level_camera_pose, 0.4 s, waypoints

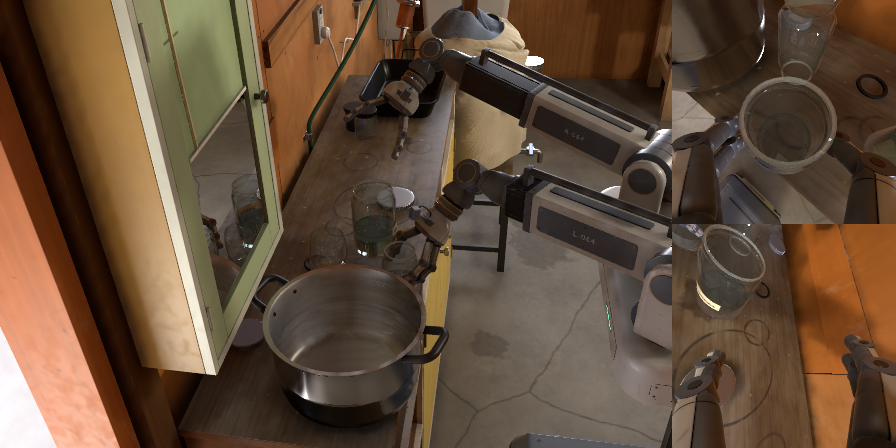R 33 798 1525, -66 63 -41, -74 -63 23, 126, tips 0 -75 146, 12 74 147, -12 74 147. L 74 941 1182, -64 71 -28, -40 0 92, 72, tips 0 47 146, 12 -42 147, -12 -42 147. Camera 1013, -4 57 82, 100 7 0
R508699631434563459426437523126t500500500i500500500m500500500 L519735546436571472460500592072t500500500i500500500m500500500

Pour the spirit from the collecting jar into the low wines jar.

R508700631 L519736546435571472460500592052t500462490i500532493m500532493
